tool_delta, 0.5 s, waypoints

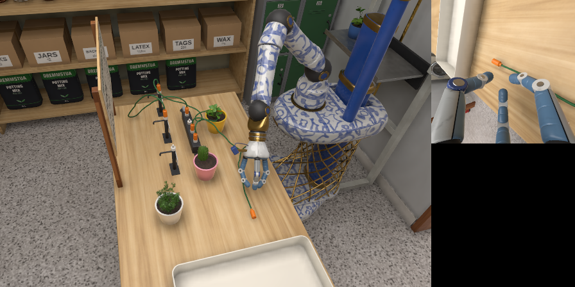R 173 886 683, -3 73 -68, 3 68 73, 31, tips 0 -28 147, 18 10 146, -18 10 147. Base. Camera 953, 3 71 70, 100 -5 0

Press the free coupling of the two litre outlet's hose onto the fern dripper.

R508479530504481480499t500501499i499500500m500500500 B500500500
